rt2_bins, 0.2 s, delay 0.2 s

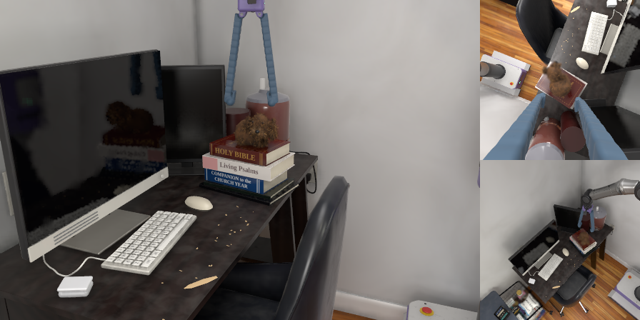R 828 110 1010, 1 -1 -100, 97 26 1, 106. Camera 322 1404 1270, 37 -87 -32, -92 -39 -1

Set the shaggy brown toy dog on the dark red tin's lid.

0 122 138 125 127 128 130 63
